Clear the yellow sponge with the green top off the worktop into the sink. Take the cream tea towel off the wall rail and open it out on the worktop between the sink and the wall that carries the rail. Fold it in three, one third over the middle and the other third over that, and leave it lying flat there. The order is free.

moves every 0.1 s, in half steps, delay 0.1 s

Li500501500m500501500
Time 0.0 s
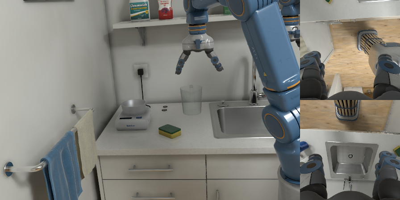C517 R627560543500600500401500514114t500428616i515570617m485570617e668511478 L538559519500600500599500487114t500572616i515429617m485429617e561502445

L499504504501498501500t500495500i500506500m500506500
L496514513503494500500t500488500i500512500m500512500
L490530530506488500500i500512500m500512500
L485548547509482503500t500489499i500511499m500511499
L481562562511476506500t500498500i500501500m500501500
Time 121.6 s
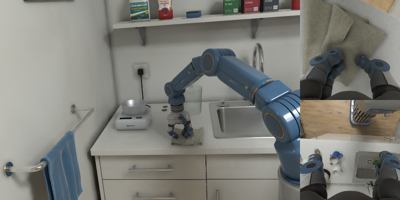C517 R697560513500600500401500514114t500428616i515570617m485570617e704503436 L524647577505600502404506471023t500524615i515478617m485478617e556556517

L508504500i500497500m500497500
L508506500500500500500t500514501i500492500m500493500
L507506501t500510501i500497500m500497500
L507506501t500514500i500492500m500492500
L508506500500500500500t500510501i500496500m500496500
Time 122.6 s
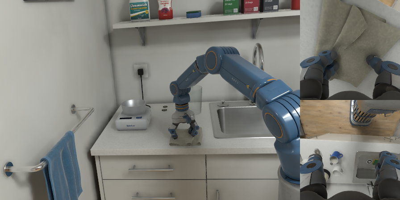C517 R697560513500600500401500514114t500428616i515570617m485570617e704503436 L529647578503600502404503471064t500549615i515462617m485462617e559554518

L510504501t500507500i500494500m500495500
L507504501t500510499i500490500m500491500
L507502501t500505500i500495500m500495500
L508502500t500508500i500491500m500489500
L510502501500500500500t500503501i500495500
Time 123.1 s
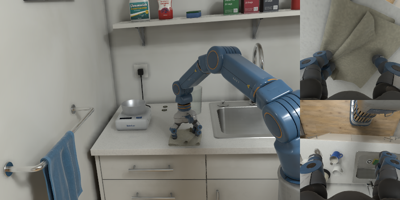C517 R697560513500600500401500514114t500428616i515570617m485570617e704503436 L531647579503600501404503471082t500559614i515453618m485454617e561554518

L510502501t500507500i500491500m500485499
L509502503t500503500i500495500
L509502503t500507500i500490500m500483498
L509500503499500501500t500511499i500486500m500484498
L507494501t500514496i500482499m500487499
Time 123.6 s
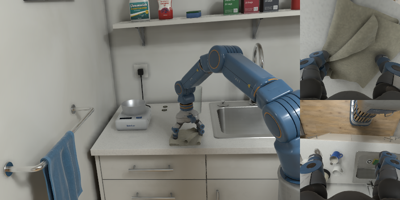C517 R697560513500600500401500514114t500428616i515570617m485570617e704503436 L533647579502600501404502471105t500567615i515443618m485436617e562554519

L503486500t500511496i500488499m500490499
L499466496500502500500t500504499i500493499m500495500
L497450492500506500500t500496503i500501500m500504501
L496436484500512500500t500488504i500505500m500508502
L491430475500518500500m500509501
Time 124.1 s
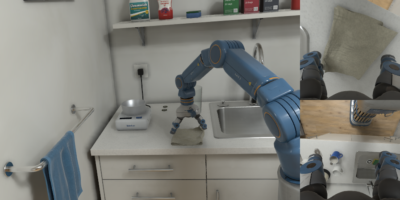C517 R697560513500600500401500514114t500428616i515570617m485570617e704503436 L533637578502600501403502476114t500573614i515432618m485431617e563546516

L490426468500524503500i500505500
L490428465500526503500t500494500i500505500m500505500e505442466
L491442472499520501500t500498500i500501500m500501500e504458473
L494462483499512501500t500496501i500503501m500503501
L496482490499506501500t500499500i500499500m500501500
